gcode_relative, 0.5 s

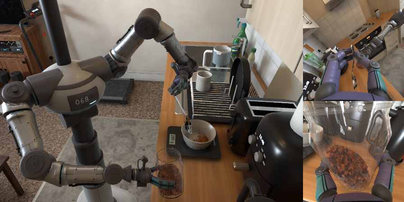R 465 94 105, 57 81 -11, 80 -53 27, 80, tips 0 -47 96, 8 45 97, -8 44 97. L 333 227 295, 47 -88 -8, -74 -34 -58, 0, tips 0 5 95, 8 -5 96, -8 -3 97. Camera 761 -213 698, -63 51 -59, 63 78 0

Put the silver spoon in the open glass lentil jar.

T1 G91 G1 X-5.0 Y1.8 Z-29.9 A5.3 B12.8 C-4.1 S65.2
T2 G91 G1 X18.2 Y-54.9 Z10.3 A-0.2 B-0.2 C-6.7 S0.0
